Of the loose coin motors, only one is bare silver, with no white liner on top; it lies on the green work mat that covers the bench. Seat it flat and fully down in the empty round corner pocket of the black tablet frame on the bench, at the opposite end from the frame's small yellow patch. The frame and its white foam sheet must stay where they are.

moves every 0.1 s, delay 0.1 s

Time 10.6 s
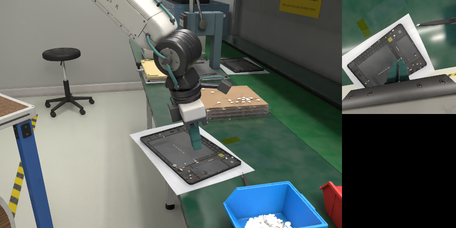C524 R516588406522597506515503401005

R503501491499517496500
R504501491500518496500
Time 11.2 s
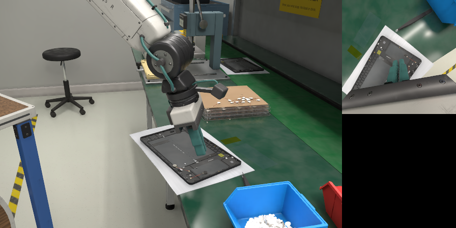C524 R518589400532595493475501403005

R503502491498517496500
R503502492498518496500
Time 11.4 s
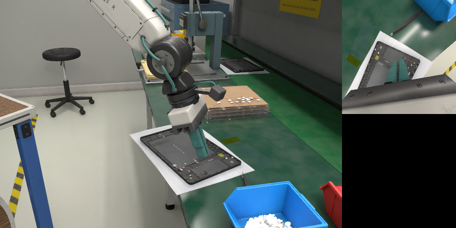C524 R519589398533593487462501407005

R503502492497518496500
R503504491497518496500
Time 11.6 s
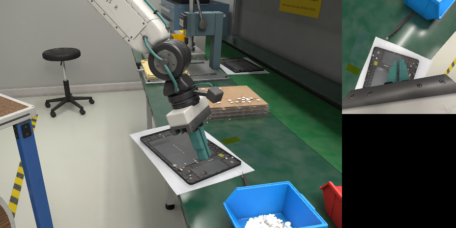C524 R520590396534592481450501413005

R503504491497518496500
R503505492497519497500
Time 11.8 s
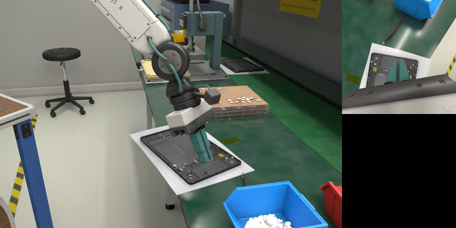C524 R521591394534591475439501421005

R503506494496518497500
R502506495496517497500
